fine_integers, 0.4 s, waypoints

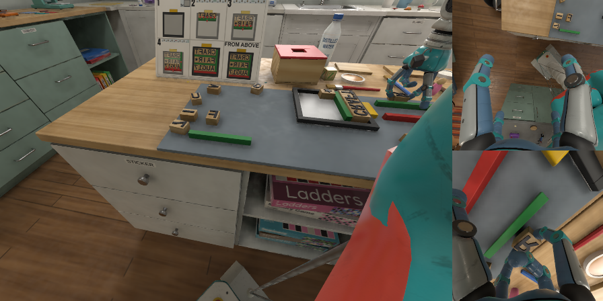R 140 -772 37, 0 1 -100, 59 -81 0, 68, tips 0 -98 105, 21 0 124, 0 -17 79, -28 0 126. L 488 63 540, -1 0 -100, 0 -100 0, 126, tips 0 73 123, 73 0 123, 0 -73 123, -73 0 123. Base. Head -42 45. Camera 137 -55 274, 53 -47 -71, -67 -74 0
14017,-77233,3685,-29822,-9658,-95,6762,0,-9826,10523,2119,0,12372,0,-1724,7910,-2763,0,12577,48754,6310,54021,-31407,-27,96,12610,0,7272,12312,7280,0,12308,0,-7279,12309,-7280,0,12308,0,0,0,-7318,7843

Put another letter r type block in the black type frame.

15076,-76098,6800,-29832,-9732,-48,6784,0,-9765,10522,545,0,11699,0,-1731,7887,-1307,0,12184,48728,6336,54038,-31410,-27,89,12610,0,7273,12311,7280,0,12308,0,-7279,12309,-7280,0,12308,-4,0,-4,-7310,7843
